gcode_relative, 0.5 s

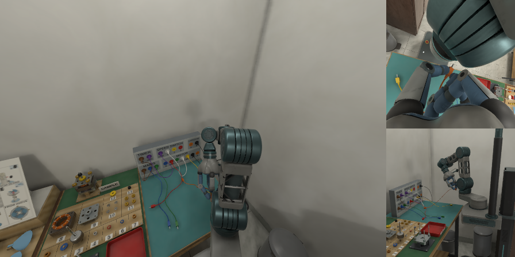R 294 -81 229, -55 24 -80, 39 92 1, 7, tips 0 -17 157, -23 0 94, 0 9 157, 17 0 122. Base. Camera 22 126 762, 79 -35 -51, -41 -91 0

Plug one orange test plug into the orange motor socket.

G91 G1 X-1.8 Y-3.1 Z18.2 A-0.5 B-0.8 C-2.1 S3.6
M100 (thumb) 0.0 -7.2 4.9
M100 (middle) 0.0 10.5 6.1
